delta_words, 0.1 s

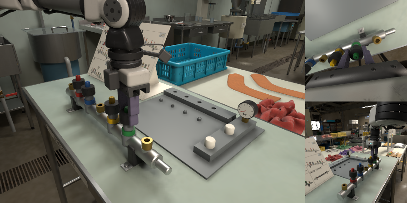R -53 239 407, 0 100 0, 53 0 -85, 37. Base. Camera 351, 0 45 89, 100 -1 0

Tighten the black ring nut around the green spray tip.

R left 3 tipnear 1 cw 33 close 13 B500500500
